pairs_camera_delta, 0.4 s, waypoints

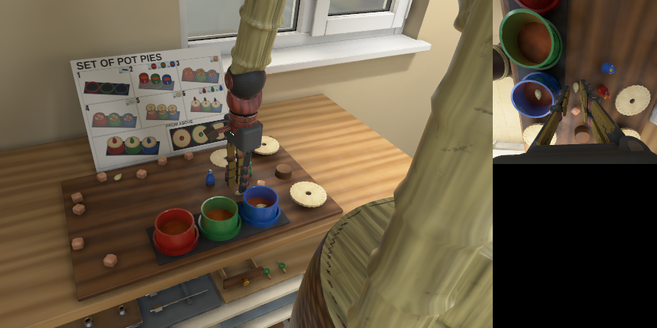R -18 45 935, -6 80 60, -54 -53 66, 22. Base. Camera 651, 6 -80 -59

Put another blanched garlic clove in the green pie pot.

position x=-1 y=+18 z=+17 rotation rx=-0.1 ry=+0.8 rz=+0.5 | base forward=+0 left=+0 turn_left=+0.0
